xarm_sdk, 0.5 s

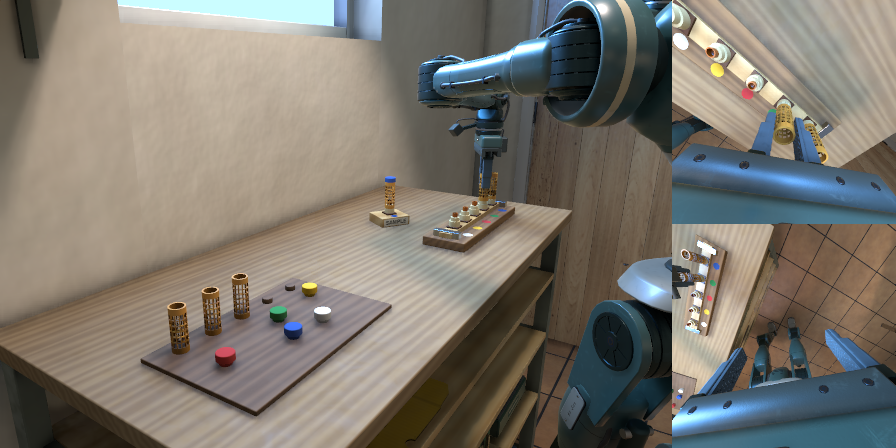R 399 -121 377, 0 0 -100, 0 -100 0, 110. L 562 151 108, 0 -1 -100, 98 -18 0, 24. Base. Camera -690 648 392, 95 -9 -29, -10 -100 0
right.set_servo_cartesian([398.7, -120.8, 376.6, -179.9, -0.1, -0.1])
right.set_gripper_position(850)
left.set_servo_cartesian([561.8, 151.4, 107.5, 179.8, 0.6, 79.4])
left.set_gripper_position(189)
base.move(0.0, 0.0, 0.0)

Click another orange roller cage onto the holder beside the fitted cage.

right.set_servo_cartesian([399.1, -120.6, 376.7, -179.9, 0.0, -0.1])
left.set_servo_cartesian([560.8, 152.6, 104.3, 179.8, 0.5, 79.4])
left.set_gripper_position(163)
base.move(-0.2, 0.0, 0.0)
